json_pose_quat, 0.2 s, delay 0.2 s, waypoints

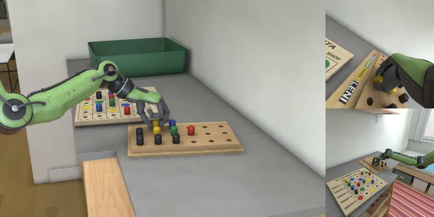R 583 -468 847, 17 -15 -97, 72 -65 23, 17, tips 15 30 125, 24 62 126, 6 63 125, -10 40 66. Base. Camera -211 -1211 1299, 70 63 -35, 66 -75 -1
{"arm": {"position": [0.583, -0.468, 0.847], "rotation": [0.103, 0.908, 0.404, 0.046], "gripper": 0.017, "thumb": [0.015, 0.030, 0.125], "index": [0.024, 0.062, 0.126], "middle": [0.006, 0.063, 0.125], "ring": [-0.010, 0.040, 0.066]}, "base": [0.000, 0.000, 0.000]}

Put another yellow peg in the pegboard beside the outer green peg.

{"arm": {"position": [0.582, -0.468, 0.846], "rotation": [0.103, 0.909, 0.402, 0.046], "gripper": 0.001, "thumb": [0.016, 0.039, 0.122], "index": [0.023, 0.057, 0.124], "middle": [0.006, 0.059, 0.124], "ring": [-0.010, 0.040, 0.062]}, "base": [0.000, 0.000, -0.001]}
